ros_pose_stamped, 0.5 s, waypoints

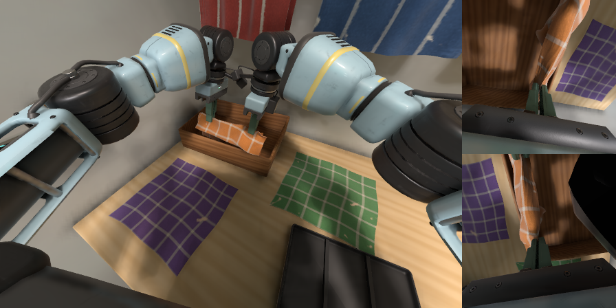R 626 38 144, 0 12 -99, 97 -23 -2, 2. L 667 183 141, -10 12 -99, -96 24 13, 5. Base. Head 12 45. Camera 216 17 442, 69 15 -71, 21 -98 0
right_pose: {position: {x: 0.6258, y: 0.0376, z: 0.1440}, orientation: {x: -0.785, y: -0.617, z: -0.040, w: 0.047}}
right_gripper: {position: 0.0025}
left_pose: {position: {x: 0.6674, y: 0.1834, z: 0.1406}, orientation: {x: 0.612, y: -0.787, z: -0.080, w: 0.001}}
left_gripper: {position: 0.0046}
base: {forward: 0.0000, left: 0.0000, turn_left: 0.000}
head: {pan: 0.210, tilt: 0.785}

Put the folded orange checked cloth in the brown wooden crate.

right_pose: {position: {x: 0.6314, y: 0.0371, z: 0.1023}, orientation: {x: -0.785, y: -0.617, z: -0.036, w: 0.048}}
right_gripper: {position: 0.0000}
left_pose: {position: {x: 0.6728, y: 0.1827, z: 0.0985}, orientation: {x: 0.611, y: -0.787, z: -0.086, w: 0.006}}
left_gripper: {position: 0.0000}
base: {forward: 0.0000, left: 0.0002, turn_left: 0.000}
